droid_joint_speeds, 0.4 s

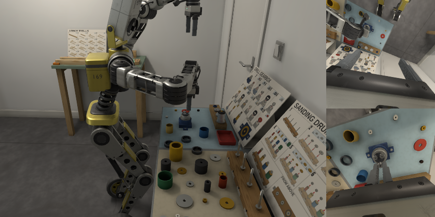R joints 87 52 -85 121 89 -93 80, 373 -185 102, 0 0 -100, 20 98 0, 12. L joints 151 -17 -138 37 -9 110 -139, 401 -47 452, 0 0 -100, 0 100 0, 110. Torso joints 371. Base. Camera 83 -1243 613, 13 89 -43, 99 -15 0

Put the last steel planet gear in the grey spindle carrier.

[-0.08, 0.00, -0.05, 0.00, -0.10, 0.07, -0.01, 1.00, 0.00, 0.00, 0.00, 0.00, 0.00, 0.00, 0.00, 0.00, 0.000, 0.000, 0.000, 0.000]
